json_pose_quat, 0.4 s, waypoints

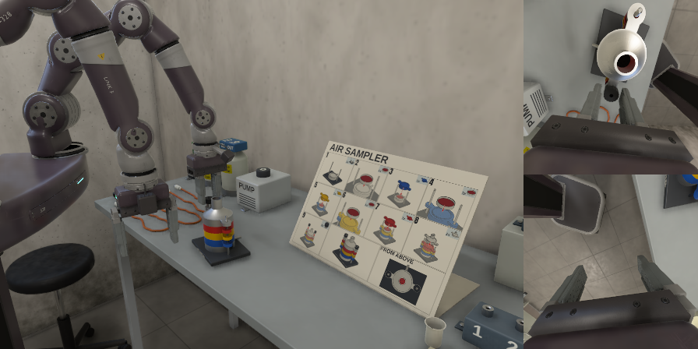R 332 -67 148, 0 0 -100, 89 46 0, 92. L 424 211 132, -1 -1 -100, -84 -55 1, 34. Base. Camera 556 -794 523, 1 95 -31, 100 -2 -3
{"right": {"position": [0.332, -0.067, 0.148], "rotation": [0.001, 0.521, 0.853, 0.002], "gripper": 0.092}, "left": {"position": [0.424, 0.211, 0.132], "rotation": [0.006, 0.879, -0.476, -0.004], "gripper": 0.034}, "base": [0.000, 0.000, 0.000]}

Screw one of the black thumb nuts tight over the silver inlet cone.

{"right": {"position": [0.332, -0.067, 0.149], "rotation": [0.002, 0.521, 0.854, 0.001]}, "left": {"rotation": [0.005, 0.992, -0.123, -0.005]}}
